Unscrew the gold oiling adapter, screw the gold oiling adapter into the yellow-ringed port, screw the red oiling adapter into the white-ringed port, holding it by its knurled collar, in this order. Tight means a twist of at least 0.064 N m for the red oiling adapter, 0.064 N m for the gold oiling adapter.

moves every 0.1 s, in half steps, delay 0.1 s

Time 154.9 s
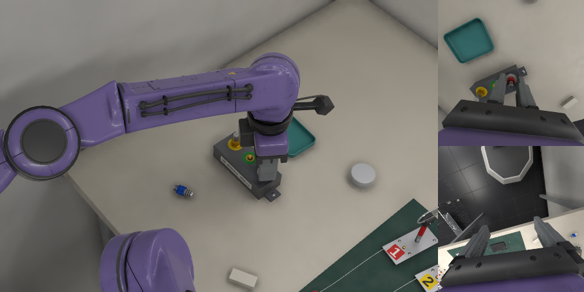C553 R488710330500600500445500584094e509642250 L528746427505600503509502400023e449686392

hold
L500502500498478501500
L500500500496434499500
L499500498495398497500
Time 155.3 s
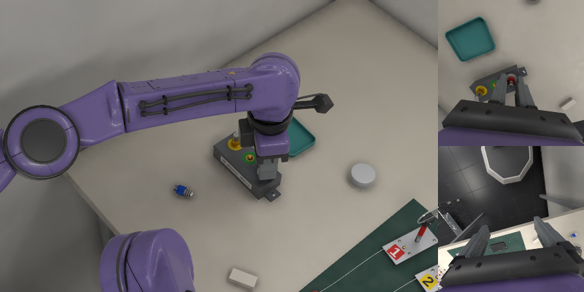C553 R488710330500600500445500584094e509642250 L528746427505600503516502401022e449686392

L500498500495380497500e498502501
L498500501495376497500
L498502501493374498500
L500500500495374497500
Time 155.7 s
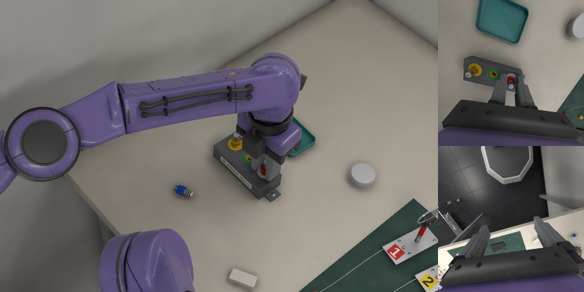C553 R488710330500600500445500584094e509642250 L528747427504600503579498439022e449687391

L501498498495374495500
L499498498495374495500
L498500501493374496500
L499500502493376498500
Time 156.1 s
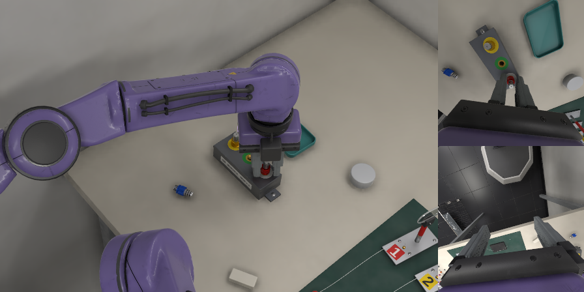C553 R488710330500600500445500584094e509642250 L528746426505600503599495515022e449685391

L500500500493376498500
L499500498495376497500
L499498498495374497500
L500498500495374497500
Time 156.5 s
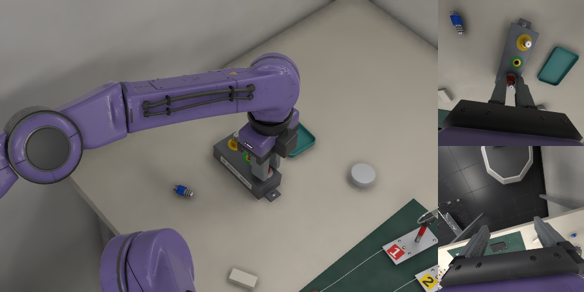C553 R488710330500600500445500584094e509642250 L528746427505600503559495581022e449685390

L500500500493374498500
L500502500493376496500
L500502500493376496500
L500498500495374497500
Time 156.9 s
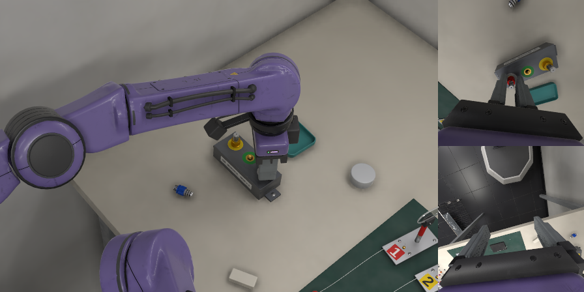C553 R488710330500600500445500584094e509642250 L528747427505600502483498599022e450684389

L500498500495374497500
L500498500495374497500
L500500500495376495500
L499500498493376496500
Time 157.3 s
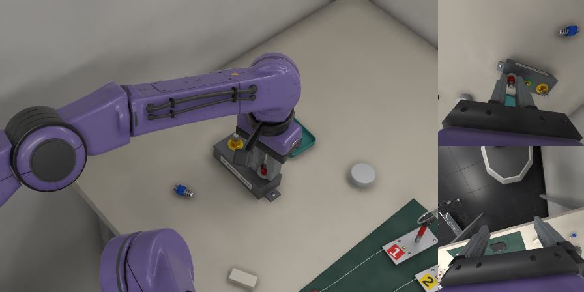C553 R488710330500600500445500584094e509642250 L528746427504600503417502556022e451684388

L499500498493376496500e495498505
L498500501493374498500
L498500501495374497500
L500500500495374497500
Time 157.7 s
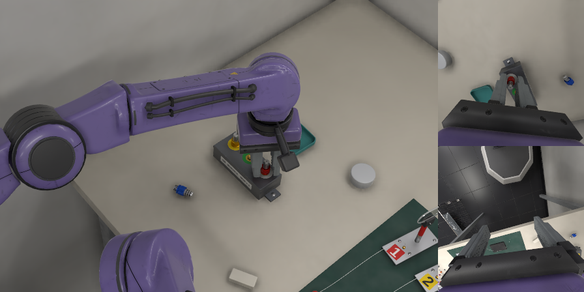C553 R488710330500600500445500584094e509642250 L528746427504600502402505480022e450684389

L500498500495376497500
L500500500495400497500
L500500500498442499500
L500500500499478498500
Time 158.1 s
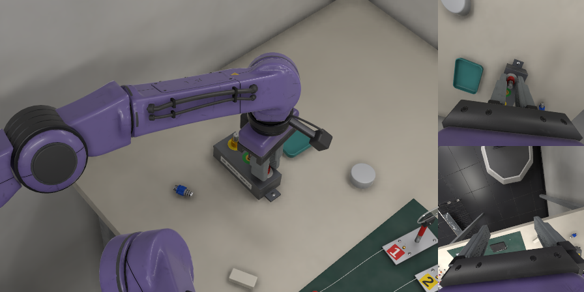C553 R488710330500600500445500584094e509642250 L528746427504600502439505421022e451684388

hold
hold
hold
L500498500500500500489
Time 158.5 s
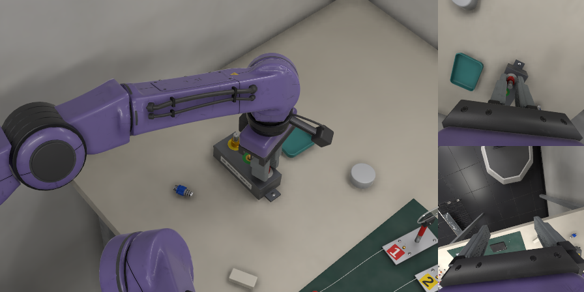C553 R488710330500600500445500584094e509642250 L528746427505600503442505418022e451682388

hold
hold
hold
L500500500500524500500
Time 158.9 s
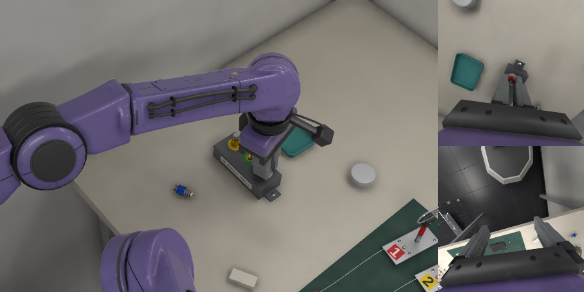C553 R488710330500600500445500584094e509642250 L528746427505600503443505418015e451682388

L500500500502566501495
L500500500505602503500
L500500500507620502500
L500500500507622502500
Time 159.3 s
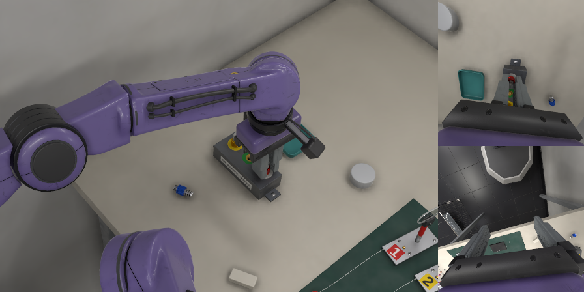C553 R488710330500600500445500584094e509642250 L528746427504600502413505450015e451683388

L500500500507624502500
L500500500507624502500
L500500500505624503500
L500500500505624505500
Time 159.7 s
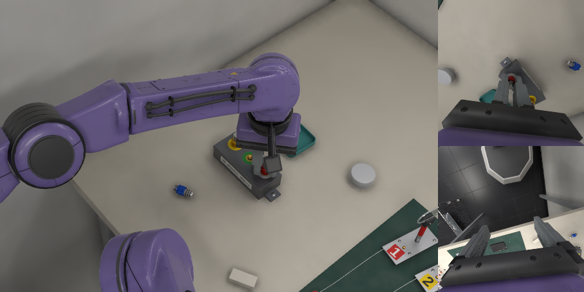C553 R488710330500600500445500584094e509642250 L528747427505600503404504527015e450683389

L500500500505624505500
L500500500507624502500
L500500500505624503500
L500500500507624502500
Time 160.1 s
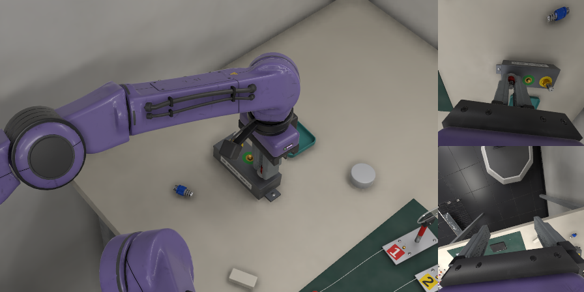C553 R488710330500600500445500584094e509642250 L528747427505600502451500587015e450684389

L500500500507624504500
L500500500507624504500
L500500500507624504500
L500500500507624502500
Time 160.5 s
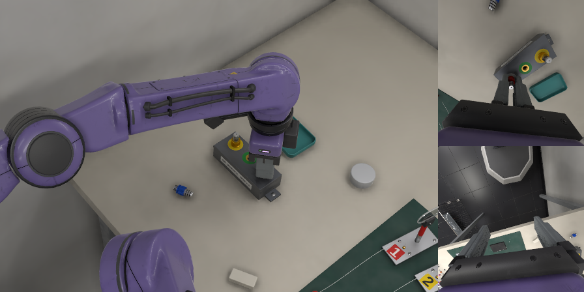C553 R488710330500600500445500584094e509642250 L528747427504600502527497596015e450685389

L500500500507624502500
L500500500507624502500
L500500500507624502500
L500500500507624502500e496506509
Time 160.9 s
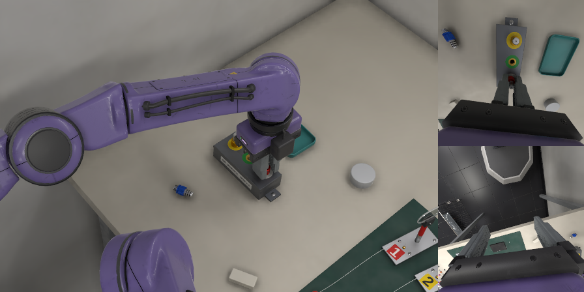C553 R488710330500600500445500584094e509642250 L528747427504600502588495548015e450685390

L500500500507624502500
L500500500505622503500
L500500500505622503500
L500500500505624503500
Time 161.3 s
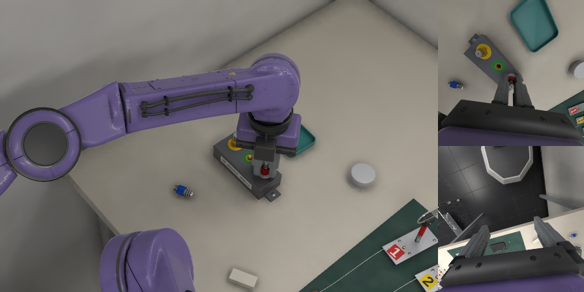C553 R488710330500600500445500584094e509642250 L528747427504600502596496472015e449686391

L500500500507624502500
L500500500505624503500
L500500500505624503500
L500500500505600503500
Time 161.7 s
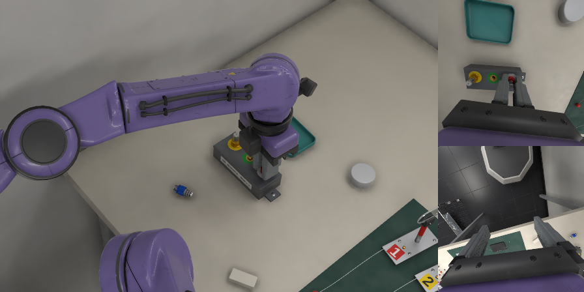C553 R488710330500600500445500584094e509642250 L528747427505600502548500412015e449686392

L500500500504558501500
hold
hold
hold
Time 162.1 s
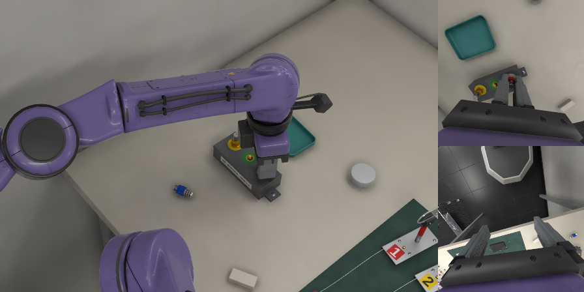C553 R488710330500600500445500584094e509642250 L528747427505600503514502401015e448686392

L500500500500500500500
hold
L500500500500500500510
L500500500500500500507
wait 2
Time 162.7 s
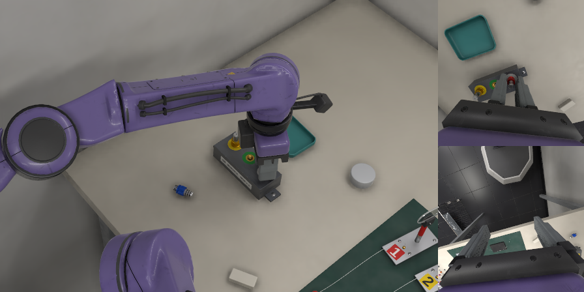C553 R488710330500600500445500584094e509642250 L528747427505600502514502401022e448686392

L500498500500476500500
L500498500498432499500
L500498500495392497500
L500500500493374498500
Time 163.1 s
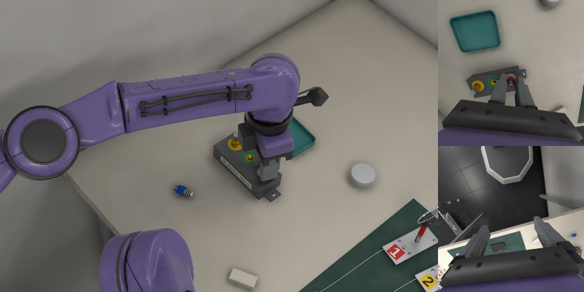C553 R488710330500600500445500584094e509642250 L528747427505600503539501408022e449686392

L500500500493370498500
L500500500495368497500
L500500500495368497500
L499500498495368495500
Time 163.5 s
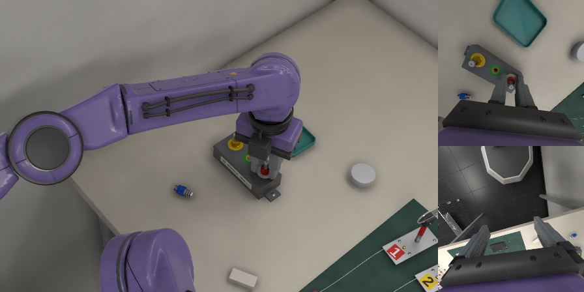C553 R488710330500600500445500584094e509642250 L528747427504600503594497466022e450686390

L499500498495368495500e498498507
L498498501493368498500
L500500500493370498500
L500500500493370498500
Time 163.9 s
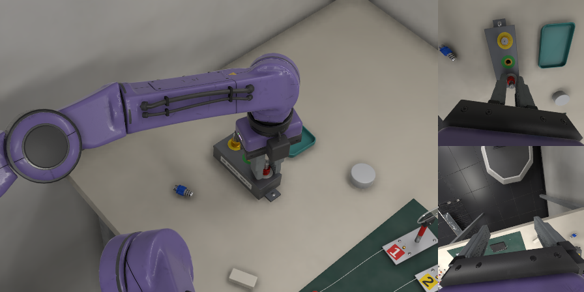C553 R488710330500600500445500584094e509643250 L528747427504600502588495547022e449686391

L499500498495370495500
L500500500495368495500
L498498501495368497500
L500500500493368498500
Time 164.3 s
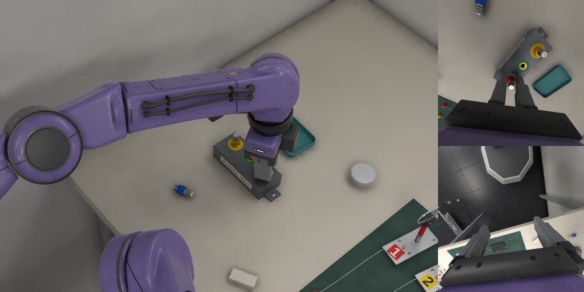C553 R488710330500600500445500584094e509643250 L528747427505600503524496597022e449684390

L500500500493370496500
L500500500493370496500
L498500501495370495500
L498500501493368498500
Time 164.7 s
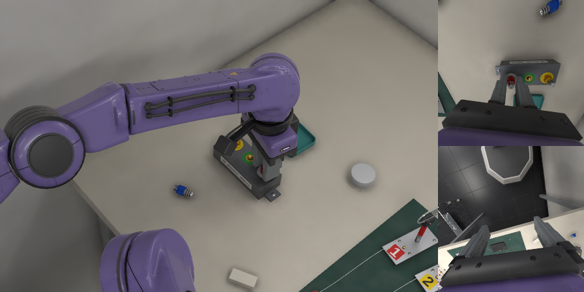C553 R488710330500600500445500584094e509643250 L528747427505600502444501583022e450684389

L500500500493368498500
L499500498493368498500
L500500500495370497500
L500498500495370495500
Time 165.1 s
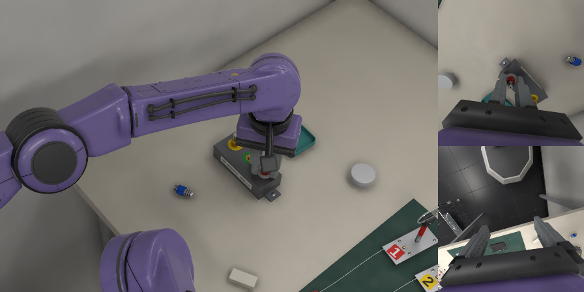C553 R488710330500600500445500584094e509643250 L528747427504600502401504514022e451685388

L500498500495370495500
L500498500495368495500
L500500500495394497500
L500500500498438499500
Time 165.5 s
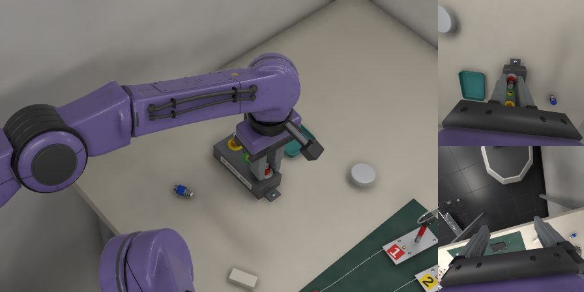C553 R488710330500600500445500584094e509643250 L528747427505600503423505437022e451683388

hold
L500500500500496500500
hold
hold
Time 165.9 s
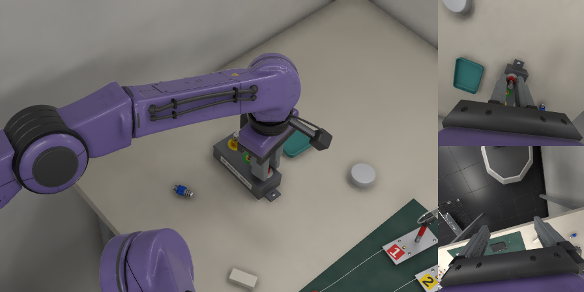C553 R488710330500600500445500584094e509643250 L528747427505600503435505424022e451683387

hold
hold
hold
L500502500
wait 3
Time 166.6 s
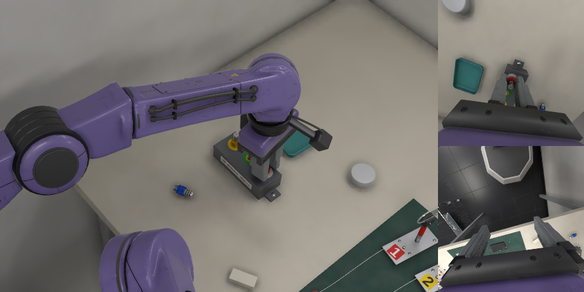C553 R488710330500600500445500584094e509643250 L528747427505600503435505424022e451684387

L499500498500500500489
hold
hold
hold
L500500500500508500495
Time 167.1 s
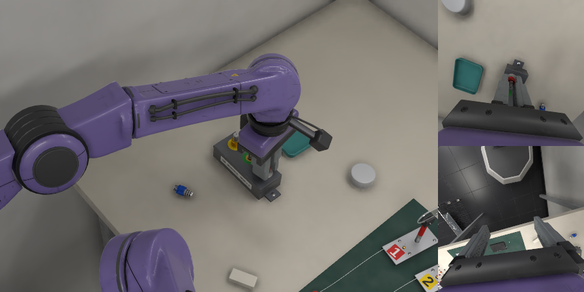C553 R488710330500600500445500584094e509643250 L528747427504600503435505424015e451683387

L500500500502546501500
L500500500504590501500
L500500500505620503500
L500500500507630502500
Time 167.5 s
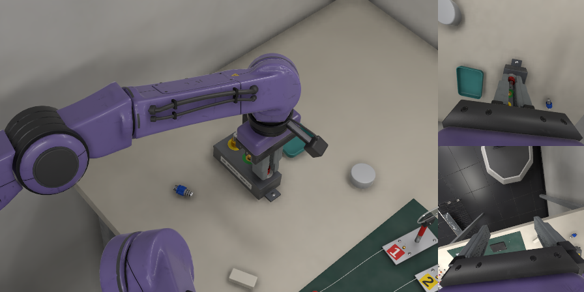C553 R488710330500600500445500584094e509643250 L528747427504600502418505443015e451683387

L500500500507632502500e495502512
L500500500507630502500
L500500500505630503500
L500500500505630505500
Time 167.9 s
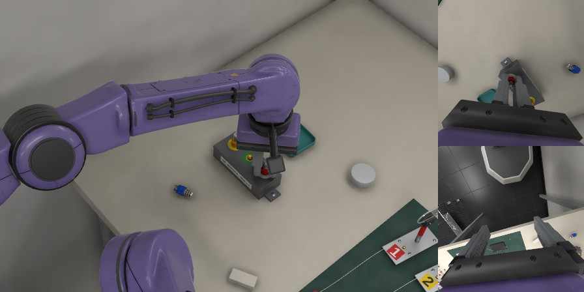C553 R488710330500600500445500584094e509642250 L528747427505600503403504522015e450684389

L500500500505632505500
L500500500507632504500
L500500500507632502500
L500500500507630502500
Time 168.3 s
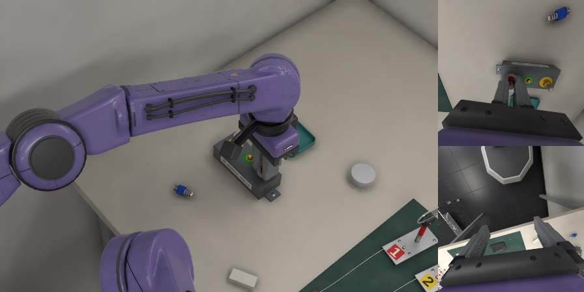C553 R488710330500600500445500584094e509642250 L528747427504600502451500587015e450685389

L500500500507630504500
L500500500507632504500
L498500501507632504500
L500500500507632504500
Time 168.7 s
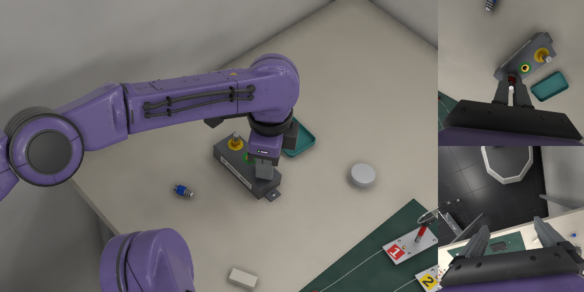C553 R488710330500600500445500584094e509642250 L528747427505600502532496595015e450685390

L500500500507630504500
L500500500507630502500
L500500500507632502500
L500500500507632502500
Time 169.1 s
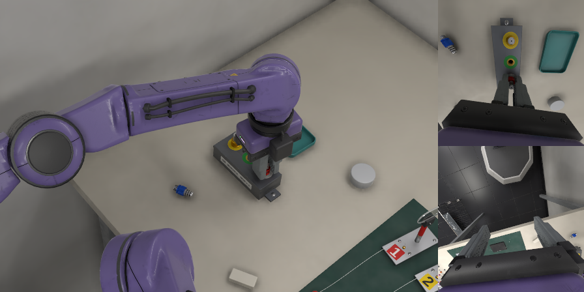C553 R488710330500600500445500584094e509642250 L528747427504600502591495540015e450686390

L500500500507632502500
L500500500505630503500
L500500500505630503500
L500500500505632503500
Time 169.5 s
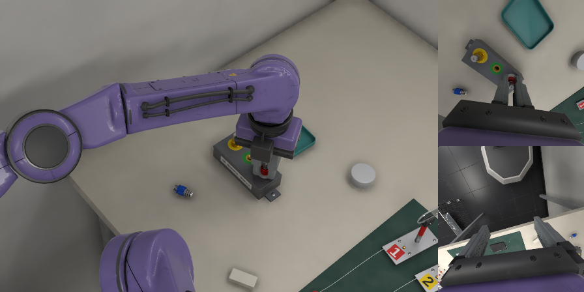C553 R488710330500600500445500584094e509642250 L528747427505600503591497459015e449686391

L500500500507632502500e494506510
L500500500507624502500
L500500500505584503500
L500500500502540501500
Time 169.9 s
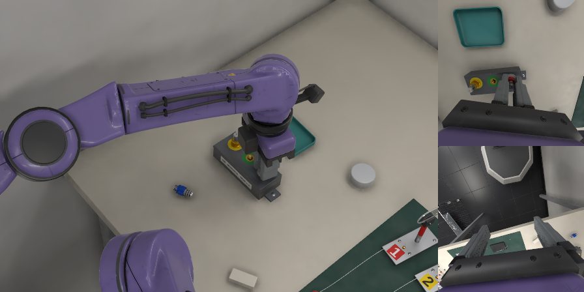C553 R488710330500600500445500584094e509643250 L528747427505600503532501405015e448687392

hold
L500500500500502500500
hold
hold
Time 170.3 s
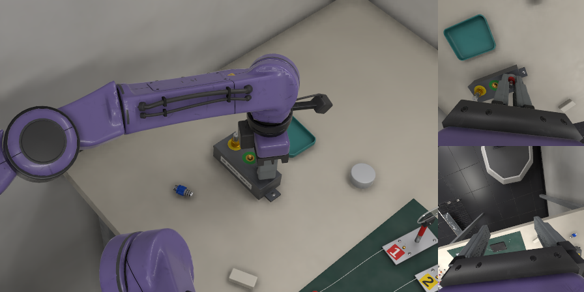C553 R488710330500600500445500584094e509643250 L528747427505600502514502401015e449687392

L500500500500500500510
L500500500500500500507
L500500500500492500500
L500500500499454498500
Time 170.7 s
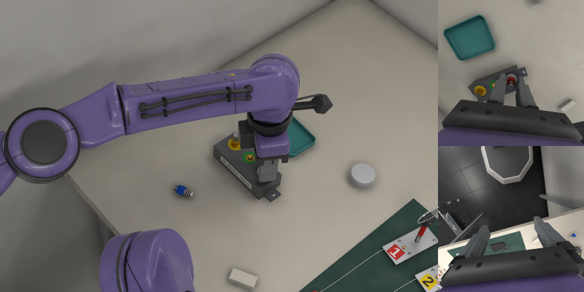C553 R488710330500600500445500584094e509643250 L528747427505600502514502401022e449688392

L500498500497410497500
L500498500495380497500
L500498500493370498500
L500500500493368498500
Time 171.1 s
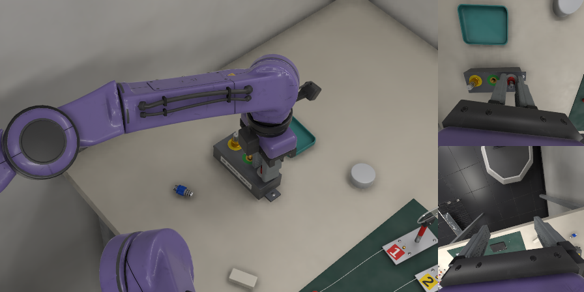C553 R488710330500600500445500584094e509643250 L528747427505600503556500417022e449686392

L498500501493368496500
L500500500495368495500
L500500500495370497500
L499500498493370498500
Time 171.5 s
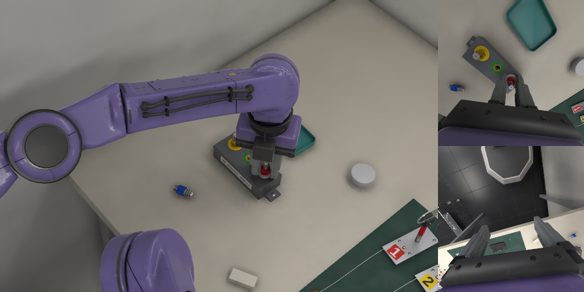C553 R488710330500600500445500584094e509643250 L528747427505600502599495487022e449686391

L499500498493370498500
L498498501495368497500
L498498501495368497500
L500498500495368495500e500498506
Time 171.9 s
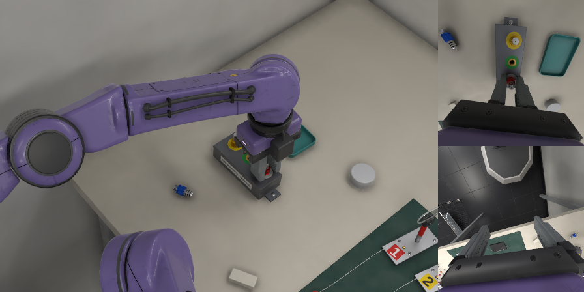C553 R488710330500600500445500584094e509643250 L528747427504600503576495564022e450685390

L499500498493370496500
L500502500493370496500
L500502500493368498500
L500500500495368497500
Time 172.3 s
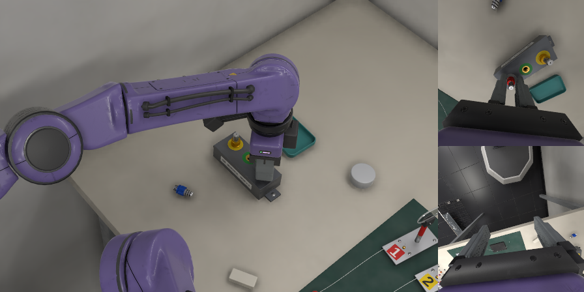C553 R488710330500600500445500584094e509642250 L528747427505600502504497600022e449685390

L500498500495368497500
L500498500495370495500
L499498498493370496500
L498500501493370496500
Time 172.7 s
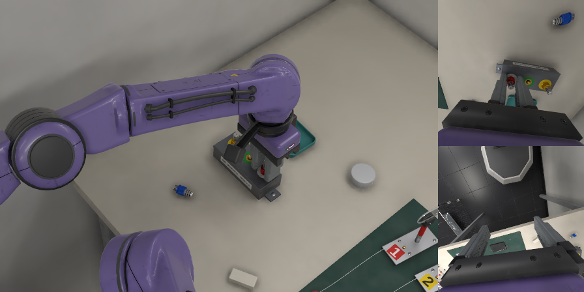C553 R488710330500600500445500584094e509642250 L528747427504600503428501570022e450685389

L500500500493368496500
L500500500495368497500
L500500500495368497500
L500500500495370497500
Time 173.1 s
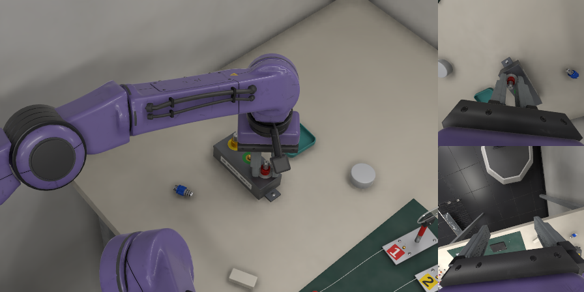C553 R488710330500600500445500584094e509642250 L528747427505600502400505493022e450684388

L500498500495376495500
L500498500495416497500
L500500500498460499500
hold
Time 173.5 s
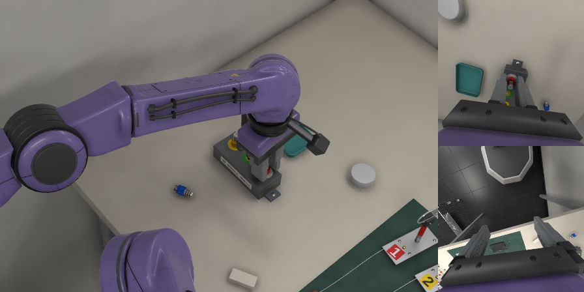C553 R488710330500600500445500584094e509642250 L528747427505600503432505427022e451683388

L500500500
L500500500500500500500
hold
hold
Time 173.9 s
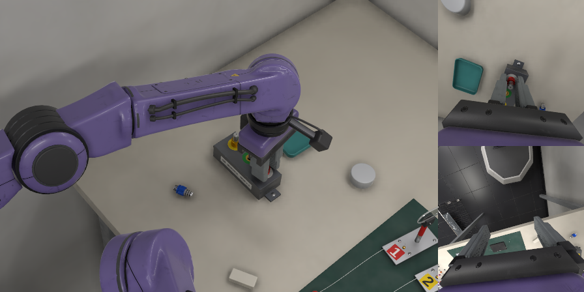C553 R488710330500600500445500584094e509642250 L528747427505600502435505424022e451684388

L500498500500500500487
hold
hold
hold
L500498500502508499500
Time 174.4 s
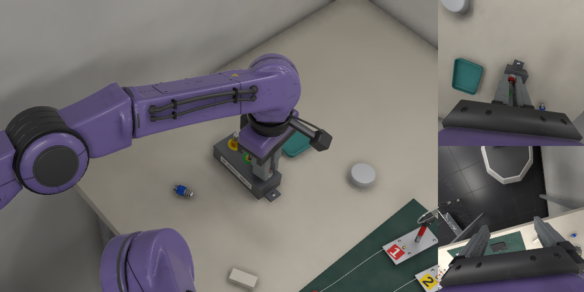C553 R488710330500600500445500584094e509642250 L528747427504600502435504424015e451684387

L500498500502544501500
L500498500504588501500
L500498500507616502500
L500498500507624502500
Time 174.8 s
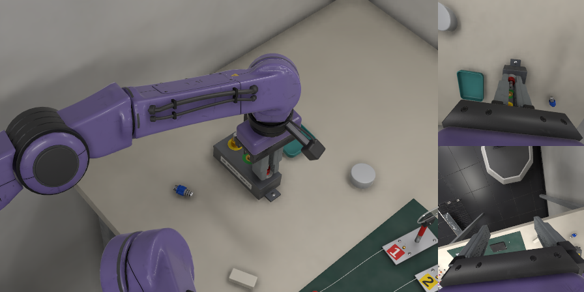C553 R488710330500600500445500584094e509642250 L528747427504600502413505451015e451684388

L500498500507626502500
L500498500505626503500
L500498500505626503500
L500498500505626503500
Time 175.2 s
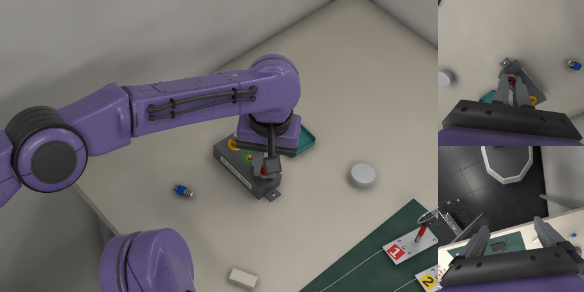C553 R488710330500600500445500584094e509642250 L528747427504600502404503528015e451684388

L500498500507628502500
L500500500507628502500
L500500500507626502500e495502512
L500500500505626503500
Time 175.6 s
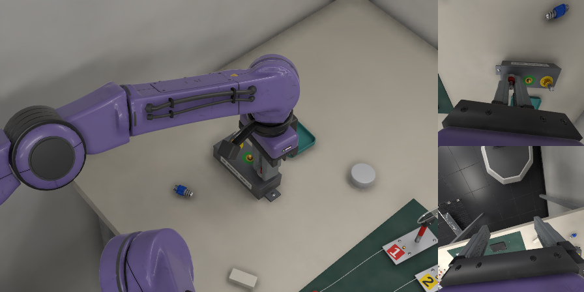C553 R488710330500600500445500584094e509642250 L528747427505600502454500589015e450684389

L500500500505626505500
L498500501507626504500
L500500500509626504500
L500500500507626502500
